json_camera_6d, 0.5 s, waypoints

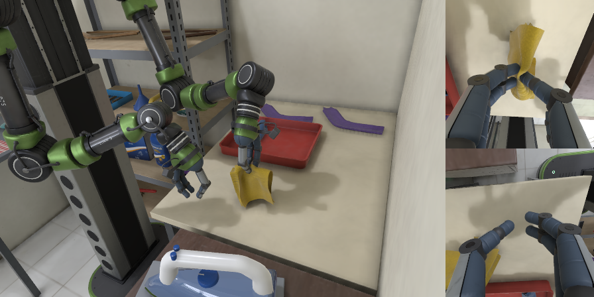R -80 121 830, 11 84 53, -88 -16 45, 15, tips 0 -17 146, 12 16 146, -12 16 147. L 74 49 825, 11 85 52, -47 50 -73, 0, tips 0 8 146, 12 -8 148, -12 -10 147. Base. Camera 592, -11 -84 -53
{"right": {"position": [-0.080, 0.121, 0.830], "rotation": [-0.462, 0.517, -0.721, -0.880, -0.164, 0.446], "gripper": 0.015, "thumb": [0.000, -0.017, 0.146], "index": [0.012, 0.016, 0.146], "middle": [-0.012, 0.016, 0.147]}, "left": {"position": [0.074, 0.049, 0.825], "rotation": [0.877, 0.165, -0.451, -0.468, 0.505, -0.725], "gripper": 0.000, "thumb": [0.000, 0.008, 0.146], "index": [0.012, -0.008, 0.148], "middle": [-0.012, -0.010, 0.147]}, "base": [0.000, 0.000, 0.000]}

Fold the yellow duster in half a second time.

{"right": {"position": [-0.080, 0.121, 0.830], "rotation": [-0.462, 0.518, -0.720, -0.880, -0.164, 0.446], "gripper": 0.016, "thumb": [0.000, -0.016, 0.145], "index": [0.012, 0.016, 0.146], "middle": [-0.012, 0.015, 0.147]}, "left": {"position": [0.042, 0.082, 0.781], "rotation": [0.885, 0.162, -0.437, -0.459, 0.458, -0.761], "gripper": 0.000, "thumb": [0.000, 0.000, 0.143], "index": [0.012, 0.000, 0.145], "middle": [-0.012, -0.003, 0.145]}, "base": [0.000, 0.000, 0.000]}
